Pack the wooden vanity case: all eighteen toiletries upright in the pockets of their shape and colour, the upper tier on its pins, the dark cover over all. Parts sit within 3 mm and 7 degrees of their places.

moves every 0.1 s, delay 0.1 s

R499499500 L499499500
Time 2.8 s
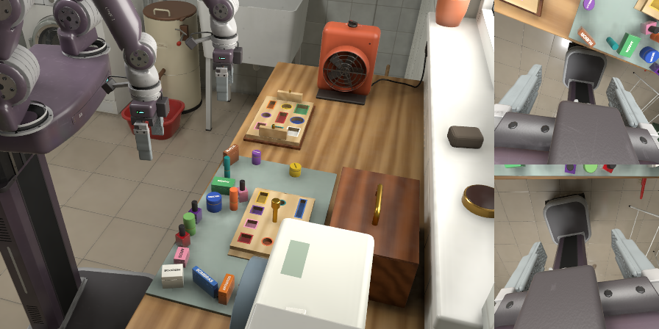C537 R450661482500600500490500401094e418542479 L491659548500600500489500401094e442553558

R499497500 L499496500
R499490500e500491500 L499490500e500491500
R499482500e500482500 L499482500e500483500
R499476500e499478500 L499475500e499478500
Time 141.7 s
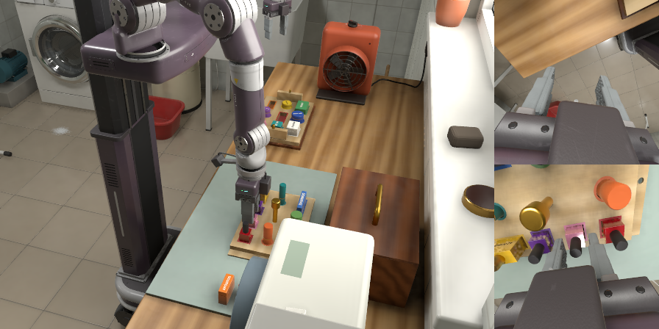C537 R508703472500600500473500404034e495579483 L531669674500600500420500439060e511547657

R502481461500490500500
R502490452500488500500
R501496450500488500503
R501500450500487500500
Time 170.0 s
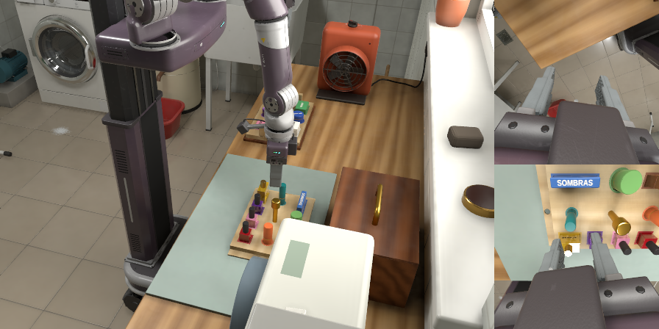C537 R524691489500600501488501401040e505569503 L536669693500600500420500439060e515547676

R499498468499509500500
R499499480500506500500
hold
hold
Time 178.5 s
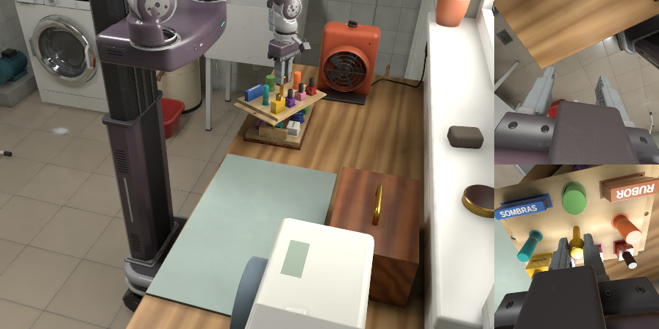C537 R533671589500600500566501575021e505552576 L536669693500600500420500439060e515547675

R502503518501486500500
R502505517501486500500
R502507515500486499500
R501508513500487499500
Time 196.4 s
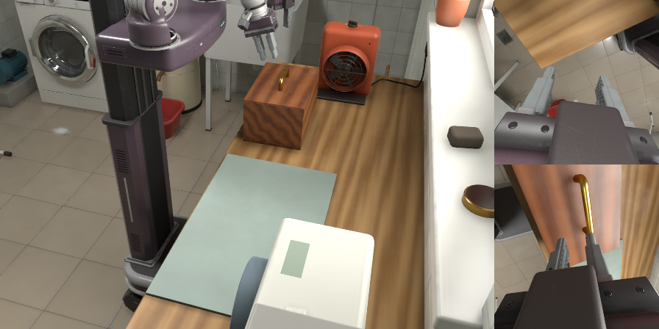C537 R524657599531595490591467474026e481542583 L536669693500600500420500439060e515547675

hold
hold
hold
hold
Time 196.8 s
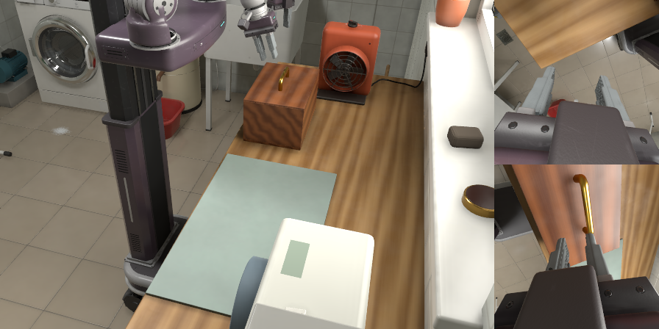C537 R524657599531595490591467474026e481542583 L536669693500600500420500439060e515547675

done
